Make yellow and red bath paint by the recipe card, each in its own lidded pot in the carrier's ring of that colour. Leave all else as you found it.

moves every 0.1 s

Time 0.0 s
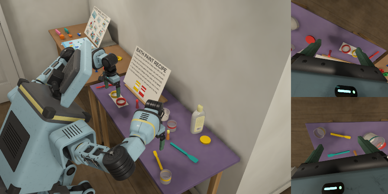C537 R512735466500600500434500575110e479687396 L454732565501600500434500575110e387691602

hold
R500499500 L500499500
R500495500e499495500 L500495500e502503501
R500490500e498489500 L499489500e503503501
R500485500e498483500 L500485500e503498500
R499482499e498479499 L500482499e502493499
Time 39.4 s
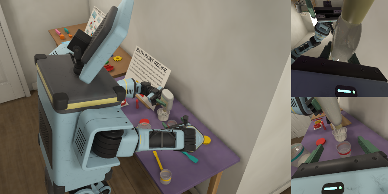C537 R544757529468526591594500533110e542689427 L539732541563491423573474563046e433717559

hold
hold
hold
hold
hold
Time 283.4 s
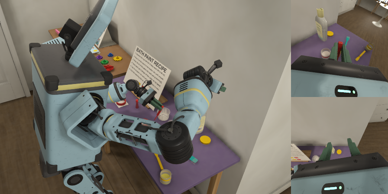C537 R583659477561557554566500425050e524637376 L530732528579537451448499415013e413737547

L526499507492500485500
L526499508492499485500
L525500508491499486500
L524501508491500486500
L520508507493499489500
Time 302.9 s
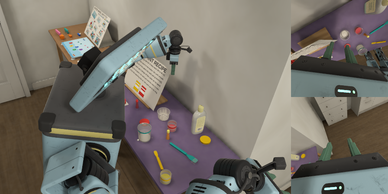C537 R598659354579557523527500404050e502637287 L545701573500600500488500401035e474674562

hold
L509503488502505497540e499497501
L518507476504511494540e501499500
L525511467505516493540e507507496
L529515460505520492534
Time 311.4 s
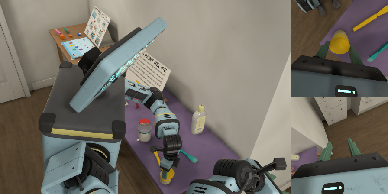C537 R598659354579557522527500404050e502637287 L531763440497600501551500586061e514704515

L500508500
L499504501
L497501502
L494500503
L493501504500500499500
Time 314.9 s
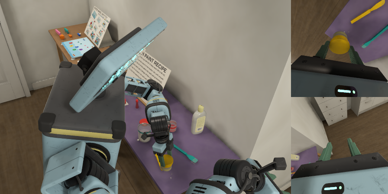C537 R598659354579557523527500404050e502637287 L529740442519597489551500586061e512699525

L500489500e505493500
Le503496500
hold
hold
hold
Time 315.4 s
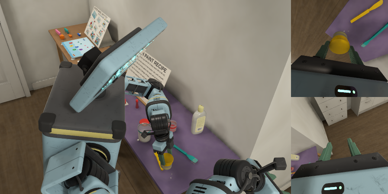C537 R598659354579557523527500404050e502637287 L529739442519598489551500586061e513697524

B500500501
B500500504
B500500506
B500500508
B500500511
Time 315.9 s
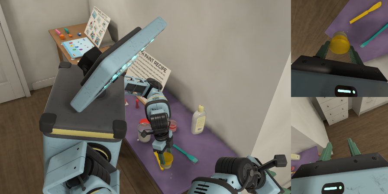C537 R600659357578557524529500404050e504637288 L528739443519597489549500587061e511697525

B500500513
B500500514
B500500515
B500500516
B500500516
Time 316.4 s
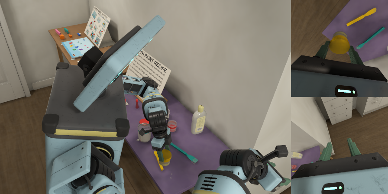C537 R603659365577557528534500406050e511637291 L527739447520597490545500589061e505697529

B501500516
B501500516
B500500515
B500500514
B500500512
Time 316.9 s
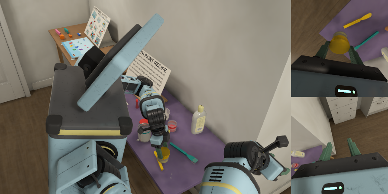C537 R606659374575557533540500408050e519637295 L525739452520597491539500592061e499697532

B500500510
B500500508
B500500505
hold
B500500501
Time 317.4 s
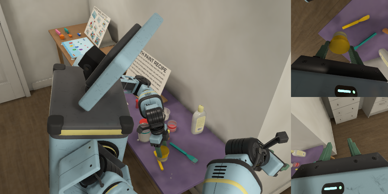C537 R607659377574557535542500409050e522637297 L525739454521597492537500593061e496697533

B500500503
B500500506
B500500508
B500500510
B500500512
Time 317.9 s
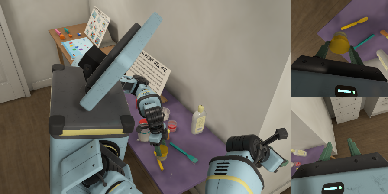C537 R608659382573557537545500410050e525637298 L524739456521597492534500594061e494697534

B500500513
B500500515
B501500516
B501500516
B500500516
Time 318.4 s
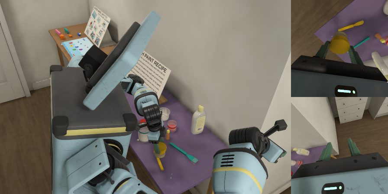C537 R611659391571557541550500413050e532637303 L522739460521597494529500596061e487697536

B500500516
B500500516
B500499514
B500499513
B500500511
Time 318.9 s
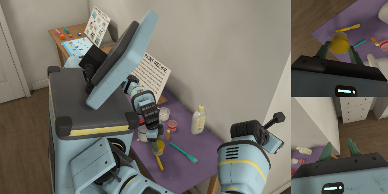C537 R612659399569557544554500416050e539637307 L520739463522597495524500597061e481697538

B500500509
B500500506
B500500504
hold
B500500502
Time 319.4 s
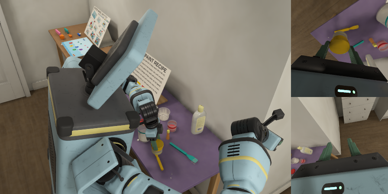C537 R612659403568557546556500417050e541637309 L519739465522597495522500598061e478697538

B500500504
B500500508
B500500511
B500500513
B500500514
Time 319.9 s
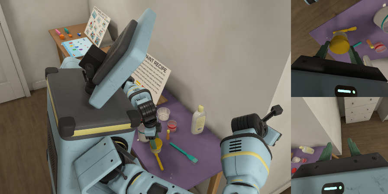C537 R613659409566557548559500419050e545637312 L517739467522597496518500598061e474697539

B501500515
B501500516
B500500516
B500500515
B500500514
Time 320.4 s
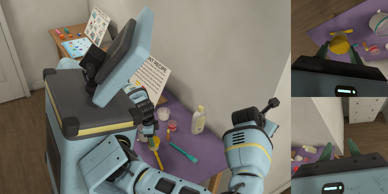C537 R613659418563557552564500423050e551637318 L514739471522597497512500599061e467697540

B500500512
B500500509
B500500506
B500500503
hold
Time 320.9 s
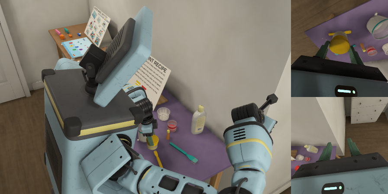C537 R613659422562557554566500425050e554637321 L513739473522597498510500600061e464697540

hold
L495496512
L490493525500499500500
L488494539500489500500
L486497549500478500500
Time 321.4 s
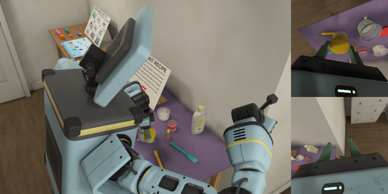C537 R613659422562557554566500425050e554637321 L509736486522597500498500600061e455694547

L486499554500472500500
L486499554500471500500
L487498554501471500500e460482515
L486498555501471500500e462480513
L486498554500472500500e464481510
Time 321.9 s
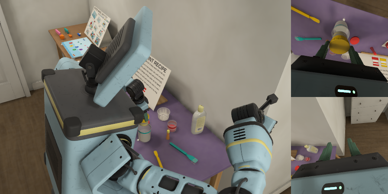C537 R613659422562557554566500425050e554637321 L501736516519597512446500584061e431685556

L485499553500472500500e466483507
L485498555501471500500e469482504
L484500554501471500500
L483502552500471500500
L481504552500471500500
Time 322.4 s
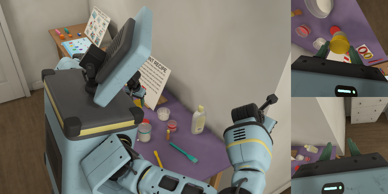C537 R613659422562557554566500425050e554637321 L492736545510598520409500542061e414676558

L479505552501471500500
L479507550501471500500
L477509549500471500500
L476510549500471500500
L476511548501471500500
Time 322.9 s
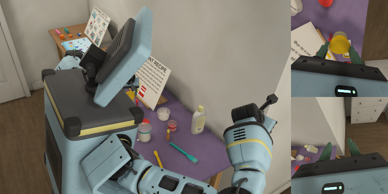C537 R613659422562557554566500425050e554637321 L479741573497598522401500487061e405671557

L476510548501471500500
L476510547500471500500
L476511547500471500500
L476511547501471501500e507503501
L476511547501472501500
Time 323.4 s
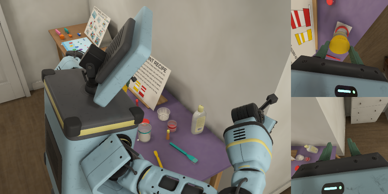C537 R613659422562557554566500425050e554637321 L465747599485597517423499436061e406672557

L477510547501472500500
L477511543501474500500
L476509531501482500500
L477508518501491500500
L486504508
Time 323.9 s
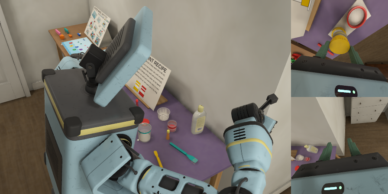C537 R613659422562557554566500425050e554637321 L453752617481597512449500414061e412676558

hold
hold
hold
hold
L500500500
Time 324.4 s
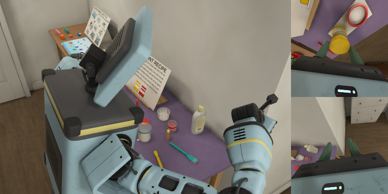C537 R613659422562557554566500425050e554637321 L452752617481597512449500414061e411676558

hold
hold
L498509503
L495518506
L495521506
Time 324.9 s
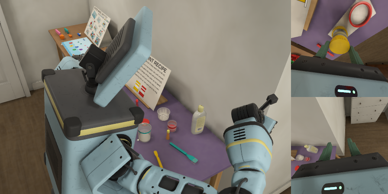C537 R613659422562557554566500425050e554637321 L451756618481597512449500414061e413678557

L497519504
L498517502500500500500
L499516500
L500513500
L500511500
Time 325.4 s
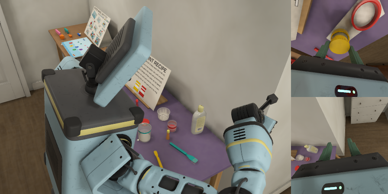C537 R613659422562557554566500425050e554637321 L450766619481597511449500414061e417683556

L500506500
hold
hold
hold
L500502500500500500518
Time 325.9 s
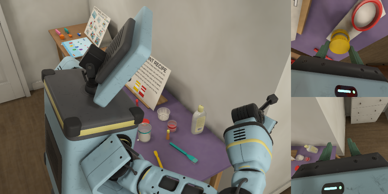C537 R613659422562557554566500425050e554637321 L450767619480597512449500414062e418684556

hold
hold
L500500500
hold
hold
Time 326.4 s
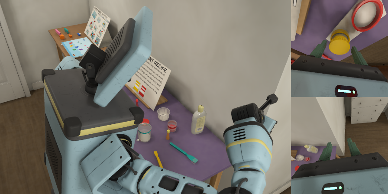C537 R613659422562557554566500425050e554637321 L450767619480597512449500414079e418684556

hold
L503486498
L506472496500500500509
L508464493500501500500
L512467487499504500500e488481503
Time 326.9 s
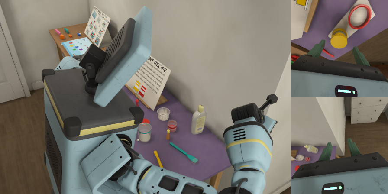C537 R613659422562557554566500425050e554637321 L453755617481597512447500415088e413679557

L520477475497509499500e488484502
L527488463496514498500
L530497457496517498500
L531498457496517498500
L532500455496517498500
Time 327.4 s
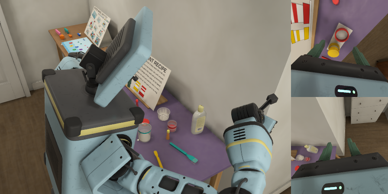C537 R613659422562557554566500425050e554637321 L469750596487599511425497433088e409674558

L532500455496518498500
L531501456496518498500
L531501456496517498500
L531501455496517498500e515507500
L531500456496517498500
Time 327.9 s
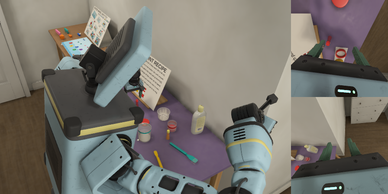C537 R613659422562557554566500425050e554637321 L486750571494600507408497462088e414678557

L531501456496518498500
L530507456496518498500
L527518462496517498500
L523529467496517498500
L518530474497514498500
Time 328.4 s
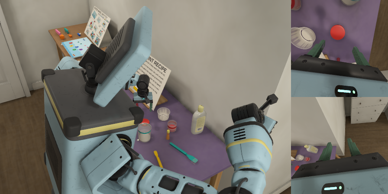C537 R613659422562557554566500425050e554637321 L500758551499600502400499492088e425687555

L513523481498510499500
L507512490499506499500
L502504497
hold
hold
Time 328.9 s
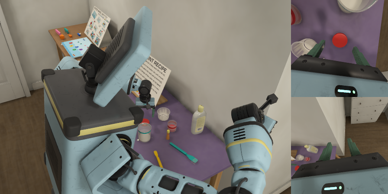C537 R613659422562557554566500425050e554637321 L504764546500600500400500502088e429691553

hold
L499513502
L498527504e503507497
L498531503
L499527502
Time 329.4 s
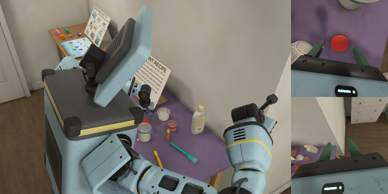C537 R613659422562557554566500425050e554637321 L503775547500600500400500502088e430694552

L500520500500500500500
L500513499
L500506500
hold
hold
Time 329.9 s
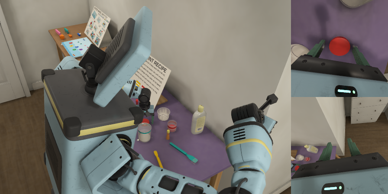C537 R613659422562557554566500425050e554637321 L503779547500600500400500502088e431697551

hold
L500501500500500500460
L500501500500500500460
L500501500500500501460
L500501500500500501460
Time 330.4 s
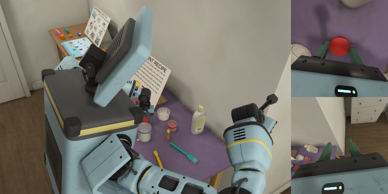C537 R613659422562557554566500425050e554637321 L503779547500600500400500502062e431697551

L499501500500500500460
L499501500500500500490
L499501500500500501490
L499501500500500500490
hold
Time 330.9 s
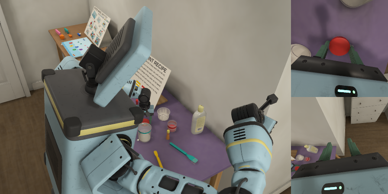C537 R613659422562557554566500425050e554637321 L503779547500600500400500502061e431697551

hold
hold
hold
hold
L500487500
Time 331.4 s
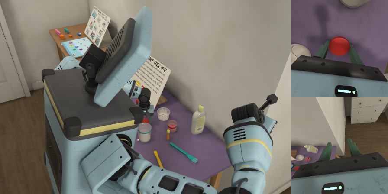C537 R613659422562557554566500425050e554637321 L503779547500600500400500502061e431697551

L500473500
L503465500500498500500
L505463499500496501500
L510459498500493501500
L518457496500489500500e513488505
